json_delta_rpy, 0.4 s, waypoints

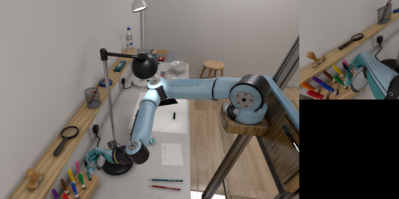R 829 169 123, 64 56 -53, 65 -76 -1, 1, tips 18 34 107, 18 56 108, 6 44 66, -10 42 59, -21 40 53. Camera 490 653 808, 13 -83 -55, -99 -16 0

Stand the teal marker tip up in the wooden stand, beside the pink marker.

{"arm": {"position": {"x": -0.2, "y": -0.4, "z": -23.4}, "rotation": {"roll": 0.0, "pitch": 0.1, "yaw": 0.0}, "grip": 0.00, "thumb": {"thumb_x": 0.1, "thumb_y": 4.0, "thumb_z": -2.0}, "index": {"index_x": 0.5, "index_y": -4.0, "index_z": -2.1}, "middle": {"middle_x": 0.0, "middle_y": 0.1, "middle_z": 0.2}, "ring": {"ring_x": -0.1, "ring_y": 0.0, "ring_z": 0.1}, "little": {"little_x": 0.3, "little_y": 0.0, "little_z": 0.0}}}
